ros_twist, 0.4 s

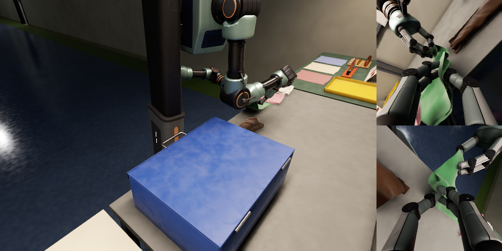R 393 -101 920, -5 60 -80, 45 73 52, 0, tips 0 -5 146, 12 4 148, -12 4 148. L 372 -8 917, 18 -93 -31, -63 13 -76, 0, tips 0 10 146, 12 -5 147, -12 -4 148. Base. Camera -511 -845 1458, 45 72 -54, 85 -53 0

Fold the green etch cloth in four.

right_twist: {linear: {x: 0.000, y: 0.013, z: 0.044}, angular: {x: 0.11, y: 0.37, z: -0.47}}
right_gripper: {position: 0.000}
right_thumb: {thumb_x: 0.000, thumb_y: 0.000, thumb_z: 0.000}
right_index: {index_x: 0.000, index_y: 0.000, index_z: 0.000}
right_middle: {middle_x: 0.000, middle_y: 0.000, middle_z: 0.000}
left_twist: {linear: {x: 0.008, y: 0.017, z: 0.047}, angular: {x: 0.04, y: 0.42, z: 0.10}}
left_gripper: {position: 0.000}
left_thumb: {thumb_x: 0.000, thumb_y: 0.000, thumb_z: 0.000}
left_index: {index_x: 0.000, index_y: 0.000, index_z: 0.000}
left_middle: {middle_x: 0.000, middle_y: 0.000, middle_z: 0.000}
cmd_vel: {linear: {x: 0.000, y: 0.000}, angular: {z: 0.000}}
